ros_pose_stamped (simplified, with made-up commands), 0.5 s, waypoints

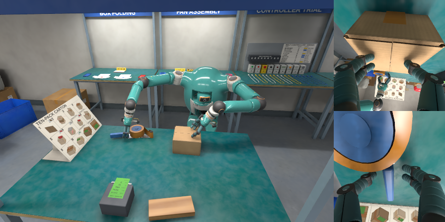R 654 -437 36, 13 -22 -97, 86 51 0, 57, tips 0 -38 145, 12 36 147, -12 36 147. L 581 41 127, 6 -58 -81, 97 22 -8, 65, tips 0 42 145, 12 -41 146, -12 -41 146. Base. Camera 1510 233 765, -82 -33 -46, -37 93 -1
right_pose: {position: {x: 0.6536, y: -0.4369, z: 0.0363}, orientation: {x: 0.492, y: 0.861, z: -0.065, w: 0.111}}
right_gripper: {position: 0.0566}
right_thumb: {thumb_x: 0.0000, thumb_y: -0.0376, thumb_z: 0.1453}
right_index: {index_x: 0.0115, index_y: 0.0357, index_z: 0.1470}
right_middle: {middle_x: -0.0115, middle_y: 0.0365, middle_z: 0.1466}
left_pose: {position: {x: 0.5815, y: 0.0414, z: 0.1270}, orientation: {x: 0.587, y: 0.750, z: -0.219, w: 0.214}}
left_gripper: {position: 0.0652}
left_thumb: {thumb_x: 0.0000, thumb_y: 0.0417, thumb_z: 0.1454}
left_index: {index_x: 0.0115, index_y: -0.0406, index_z: 0.1464}
left_middle: {middle_x: -0.0115, middle_y: -0.0407, middle_z: 0.1465}
base: {forward: 0.0000, left: 0.0000, turn_left: 0.000}

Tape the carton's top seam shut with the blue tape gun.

right_pose: {position: {x: 0.6560, y: -0.4396, z: 0.0263}, orientation: {x: 0.492, y: 0.861, z: -0.065, w: 0.111}}
right_gripper: {position: 0.0473}
right_thumb: {thumb_x: 0.0000, thumb_y: -0.0326, thumb_z: 0.1453}
right_index: {index_x: 0.0115, index_y: 0.0307, index_z: 0.1470}
right_middle: {middle_x: -0.0115, middle_y: 0.0315, middle_z: 0.1467}
left_pose: {position: {x: 0.5832, y: 0.0421, z: 0.1183}, orientation: {x: 0.586, y: 0.752, z: -0.219, w: 0.208}}
left_gripper: {position: 0.0726}
left_thumb: {thumb_x: 0.0000, thumb_y: 0.0477, thumb_z: 0.1453}
left_index: {index_x: 0.0115, index_y: -0.0434, index_z: 0.1470}
left_middle: {middle_x: -0.0115, middle_y: -0.0411, middle_z: 0.1466}
base: {forward: 0.0000, left: 0.0001, turn_left: 0.000}
